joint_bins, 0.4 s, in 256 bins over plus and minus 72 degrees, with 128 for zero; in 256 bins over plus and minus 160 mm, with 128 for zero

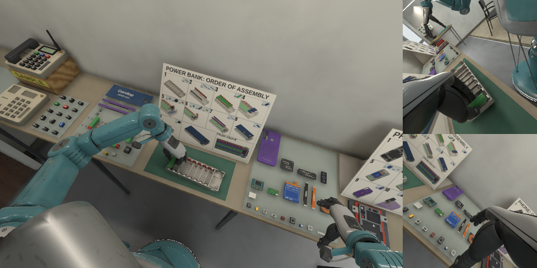R joints 8 59 36 130 67 -99 19, 399 -430 1007, 0 0 -100, 100 0 0, 96, tips 15 -12 123, 21 106 124, 4 106 125. L joints 70 28 -56 96 84 -87 -35, 476 79 899, -3 13 -99, 7 99 12, 13, tips 16 -32 124, 21 -60 125, 4 -60 126. Torso joints 252. Base. Camera 202 -95 1620, 50 13 -86, 33 -94 5

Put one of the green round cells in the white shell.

128 128 128 128 128 128 128 255 128 128 128 128 128 128 128 128 128 133 124 121 130 118 122 135 0 127 134 130 128 125 129 129 126 130 128 128 128 128
